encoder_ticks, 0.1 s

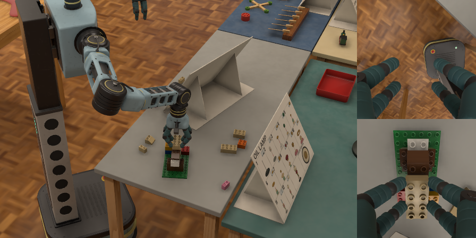R joints 85 102 -109 123 -102 70 48, 310 -422 111, -1 1 -100, -90 43 2, 25, tips 19 -19 130, 19 21 131, -19 21 131, -19 -20 131. L joints 116 67 -103 122 -76 95 -46, 392 249 311, 0 1 -100, -18 -98 -1, 44, tips 18 30 131, 19 -30 131, -19 -30 131, -19 30 131. Torso joints 721. Base. Camera -277 -1874 1429, 30 73 -61, 93 -37 1
3017,3206,809,3447,889,2848,2597,25,19,-19,130,19,21,131,-19,21,131,-19,-20,131,3372,2814,877,3437,1186,3123,1520,44,18,30,131,19,-30,131,-19,-30,131,-19,30,131,721,0,0,2048

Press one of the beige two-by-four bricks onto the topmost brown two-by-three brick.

3015,3211,808,3451,886,2846,2596,10,19,5,119,19,-16,110,-19,-15,111,-19,15,112,3372,2814,877,3437,1186,3124,1521,44,18,30,131,19,-30,131,-19,-30,131,-19,29,131,721,0,0,2048
